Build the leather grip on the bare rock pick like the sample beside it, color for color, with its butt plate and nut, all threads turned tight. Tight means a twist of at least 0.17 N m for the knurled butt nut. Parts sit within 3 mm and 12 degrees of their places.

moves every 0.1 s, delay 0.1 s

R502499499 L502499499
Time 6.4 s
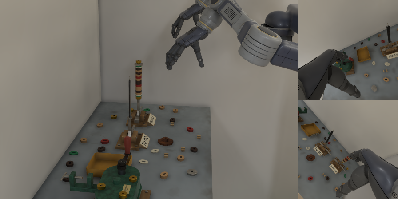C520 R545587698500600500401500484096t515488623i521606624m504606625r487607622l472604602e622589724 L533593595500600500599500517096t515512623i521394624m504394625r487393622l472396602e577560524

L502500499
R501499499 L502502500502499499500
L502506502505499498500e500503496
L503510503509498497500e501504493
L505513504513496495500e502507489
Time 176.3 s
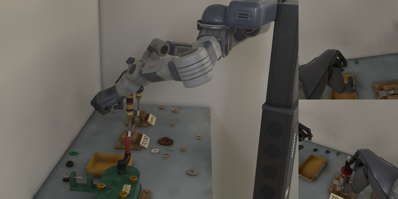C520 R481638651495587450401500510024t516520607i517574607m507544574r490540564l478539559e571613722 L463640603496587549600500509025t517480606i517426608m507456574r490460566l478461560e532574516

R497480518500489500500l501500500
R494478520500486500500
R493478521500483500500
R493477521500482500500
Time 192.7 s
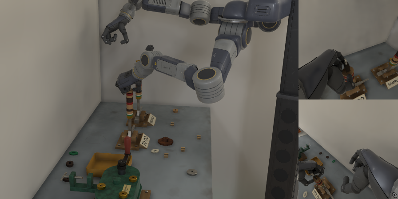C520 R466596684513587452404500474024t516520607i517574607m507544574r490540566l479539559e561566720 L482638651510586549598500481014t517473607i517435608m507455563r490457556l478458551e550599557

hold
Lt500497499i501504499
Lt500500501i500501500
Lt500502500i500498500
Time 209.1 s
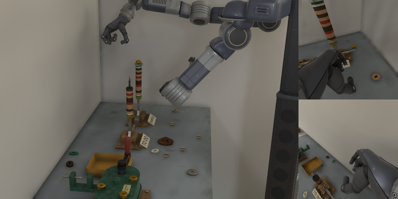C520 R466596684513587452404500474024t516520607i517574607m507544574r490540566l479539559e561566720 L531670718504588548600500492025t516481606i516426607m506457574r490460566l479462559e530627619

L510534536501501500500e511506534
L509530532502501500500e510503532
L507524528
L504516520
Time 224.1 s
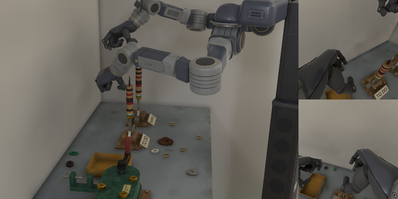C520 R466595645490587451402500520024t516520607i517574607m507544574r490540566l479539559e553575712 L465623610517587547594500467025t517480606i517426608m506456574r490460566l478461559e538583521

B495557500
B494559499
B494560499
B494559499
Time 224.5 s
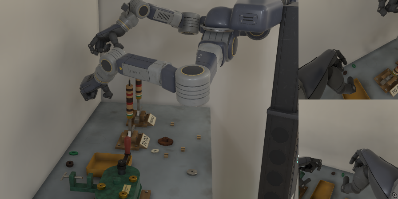C520 R455595622490587451402500520024t516520607i517574607m507544574r490540566l479539559e542575689 L453623587517587547594500467025t517480606i517426608m506456574r490460566l478461559e526583498

B494558500
B495556500
B495554499
B495551499
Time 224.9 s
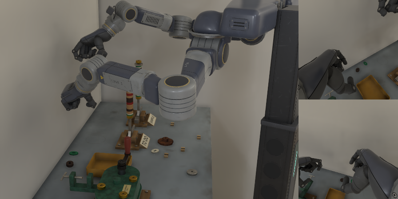C520 R445595602490587451402500520024t516520607i517574607m507544574r490540566l479539559e533575672 L443623567517587547594500467025t517480606i517426608m506456574r490460566l478461559e517583481

B495546499
B496541500
B497536500
B498530500
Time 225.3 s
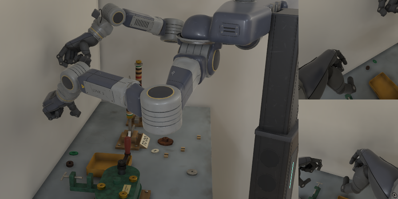C520 R435595583490587451402500520024t516520607i517574607m507544574r490540566l479539559e525575653 L434623548517587547594500466025t517480606i517426608m506456574r490460566l478461559e508583462

B498523499
B498517500
B499510500
hold
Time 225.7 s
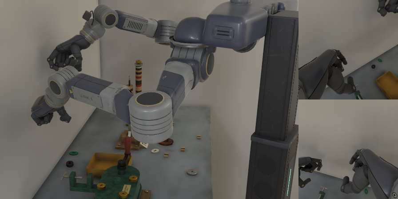C520 R430595573490587451402500520024t516520607i517574607m507544574r490540566l479539559e519575643 L429623538517587547594500466025t517480606i517426608m506456574r490460566l478461559e502583451

hold
hold
hold
hold
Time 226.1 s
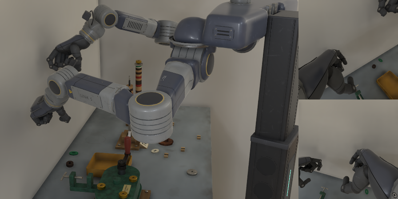C520 R430595574490587451402500520024t516520607i517574607m507544574r490540566l479539559e519575643 L429623539517587547594500466025t517480606i517426608m506456574r490460566l478461559e502583452

L500502503
L500504511500499500500
R502499502 L499509522500497500500
L498513531500496501500
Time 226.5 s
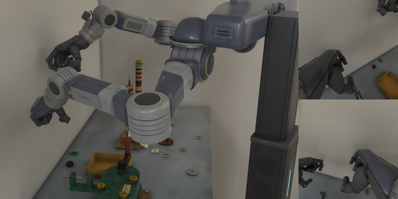C520 R430595573490587451402500520024t516520607i517574607m507544574r490540566l479539559e519575643 L428625542517587547595500468025t517480606i517426608m506456574r490460566l478461559e499583453

L496518538500495501500
L495521543500493500500
L497525542500492500500
L499529539500491500500
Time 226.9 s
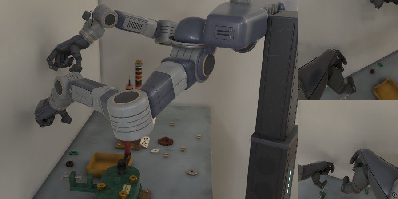C520 R430595573490587451402500520024t516520607i517574607m507544574r490540566l479539559e519575643 L426634559513587548597499476025t517480606i517426608m506456574r490460566l478461559e486588462

L502534535500490501500
L503537531500489501500e491543530
L504540528500488501500e497544531
L505542526500488501500e503546533
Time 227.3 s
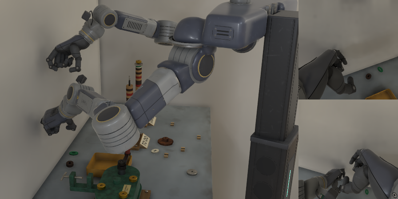C520 R430595573490587451402500520024t516520607i517574607m507544574r490540566l479539559e519575643 L426650574505587550600499491025t517480606i517426608m506456574r490460566l478461559e482606475

L504543526500488500500e506543535
L502543526500489500500e507537536
L501544525500491501500e507531536
L500544523500493501500e507526535
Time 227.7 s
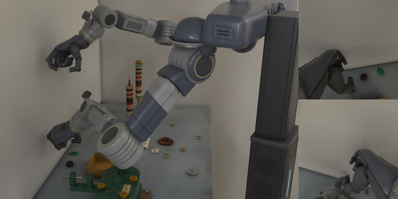C520 R430595573490587451402500520024t516520607i517574607m507544574r490540566l479539559e519574643 L427667584498586550600499506025t517480606i517426608m506456574r490460566l478461559e484619486

L500538520500494501500e505520532
L500532517500494501500e503514528
L500522512500496501500
L500512507500498500500
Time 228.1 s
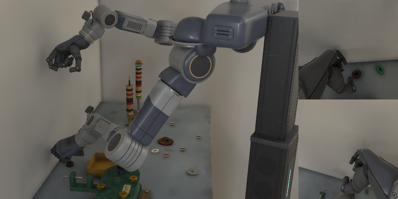C520 R430595573490587451402500520024t516520607i517574607m507544574r490540566l479539559e519574643 L426686594492586550599500516025t517480606i517426608m506456574r490460566l478461559e487629502

L500504503
hold
hold
hold
hold
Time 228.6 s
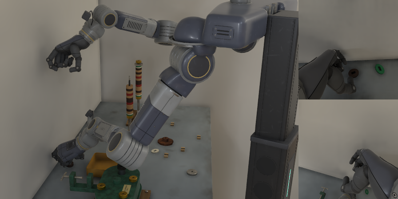C520 R430595573490587451402500520024t516520607i517574607m507544574r490540566l479539559e519574643 L426688595492586550598499517025t517480606i517426608m506456574r490460566l478461559e487629503

hold
L501499499
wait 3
L501501502500499501500
L501504504
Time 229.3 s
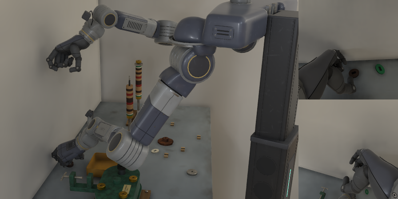C520 R430595573490587451402500520024t516520607i517574607m507544574r490540566l479539559e519574643 L426688595492586550598500517025t517480606i517426608m506456574r490460566l478461559e487629503

L502509507499498500500
L501512508
L501511508500499501500
L501509506
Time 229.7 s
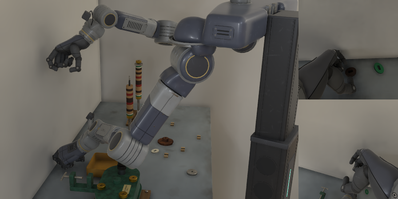C520 R430595573490587451402500520024t516520607i517574607m507544574r490540566l479539559e519574643 L426693598490587549598500520025t517480606i517426608m506456574r490460566l478461559e487631508

L501506504
L500504502500499500500
hold
L501500500
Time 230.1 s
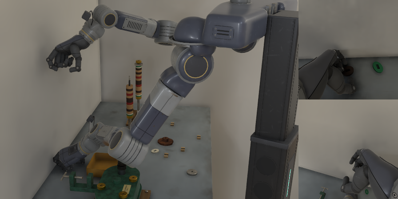C520 R430595573490587451402500520024t516520607i517574607m507544574r490540566l479539559e519574643 L425695600489587549598500521025t517480606i517426608m506456574r490460566l478461559e487631510

hold
Lt500496500i500505500
hold
Li500505500
Lt501497500i501505500
